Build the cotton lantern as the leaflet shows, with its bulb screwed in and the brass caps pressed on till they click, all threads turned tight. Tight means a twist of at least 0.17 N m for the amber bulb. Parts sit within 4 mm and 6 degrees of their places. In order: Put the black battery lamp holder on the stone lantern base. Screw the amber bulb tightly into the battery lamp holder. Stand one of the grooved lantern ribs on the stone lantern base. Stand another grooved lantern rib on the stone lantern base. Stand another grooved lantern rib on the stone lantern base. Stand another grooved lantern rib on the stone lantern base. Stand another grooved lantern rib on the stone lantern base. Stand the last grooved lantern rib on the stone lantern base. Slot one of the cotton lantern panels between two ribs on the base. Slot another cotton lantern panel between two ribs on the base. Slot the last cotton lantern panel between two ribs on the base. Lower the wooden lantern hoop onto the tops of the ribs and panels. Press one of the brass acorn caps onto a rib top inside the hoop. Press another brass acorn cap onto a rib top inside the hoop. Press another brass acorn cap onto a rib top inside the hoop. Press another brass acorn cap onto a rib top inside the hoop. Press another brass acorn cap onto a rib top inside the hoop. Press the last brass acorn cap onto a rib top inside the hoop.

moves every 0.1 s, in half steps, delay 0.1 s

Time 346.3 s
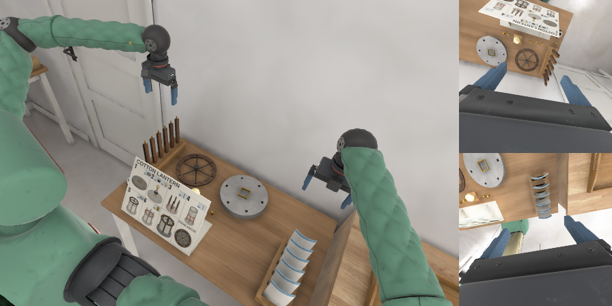C545 R589657368500600500587500450110e571609241 L454650464500600500413500550110e331614484

hold
hold
hold
hold
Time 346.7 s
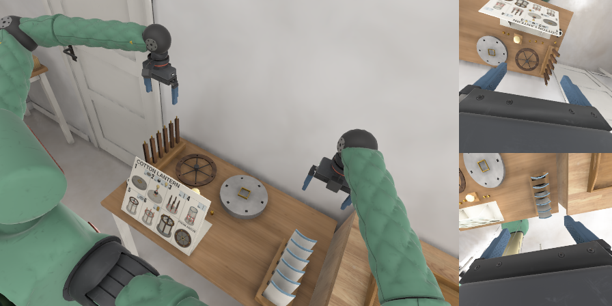C545 R590657367500600500587500450110e571608241 L455650463500600500413500550110e331614484

hold
hold
hold
hold
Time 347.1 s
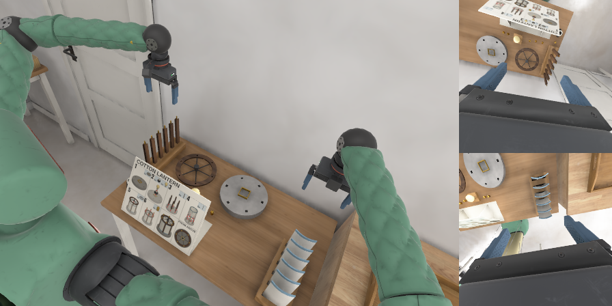C545 R589657368500600500587500450110e571608242 L454650465500600500413500550110e331614484

L497498497 E500502
E503518
E507544
E510568
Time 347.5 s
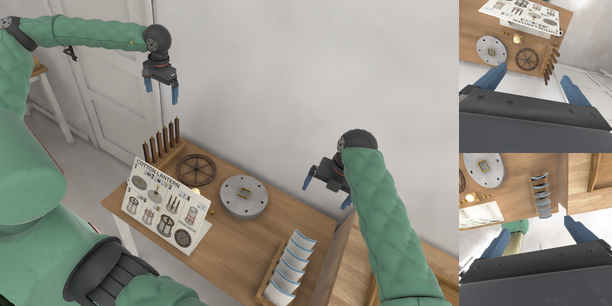C545 R590657367500600500587500450110e571608242 L455650464500600500413500550110e331614484

E511575
L496496498 E509559
hold
hold
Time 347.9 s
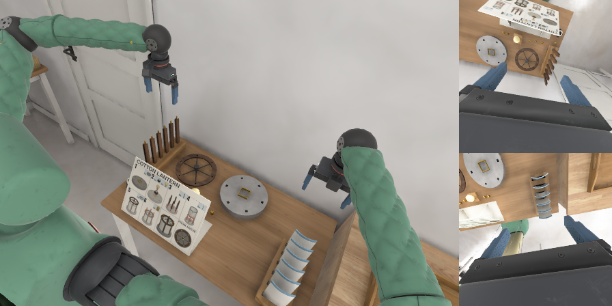C545 R589657368500600500587500450110e571608242 L454650464500600500413500550110e331614484

hold
hold
hold
hold
L480518499499488501462
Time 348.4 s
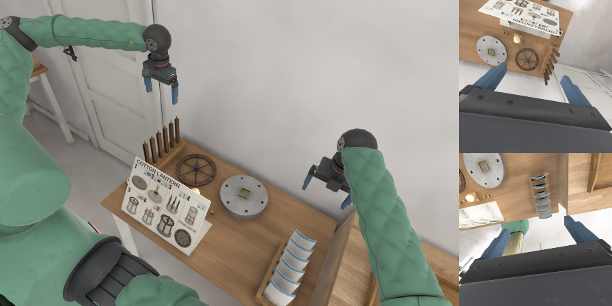C545 R589657368500600500587500450110e571608242 L454650464500600500413500550110e331614484

L463540498496474501500
L452558497496464501500
R494496500 L449562497496462501500e460528501
L451568499494462502500e460530501
